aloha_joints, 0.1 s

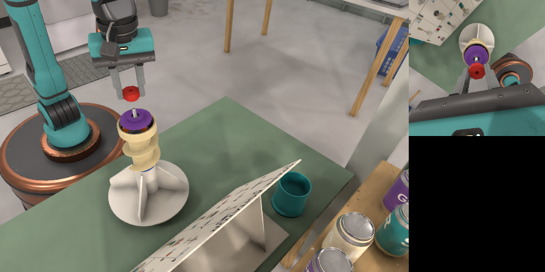R joints 12 5 82 0 92 -152, 696 -140 372, 0 0 -100, -65 -76 0, 33. Base. Camera 1092 -475 724, -39 61 -69, 84 55 2
[0.216, 0.095, 1.428, -0.002, 1.613, -2.646, 0.30, 0.000, 0.000, 0.000]

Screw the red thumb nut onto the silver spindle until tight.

[0.219, 0.099, 1.435, -0.002, 1.602, -2.650, 0.27, 0.000, 0.000, 0.000]
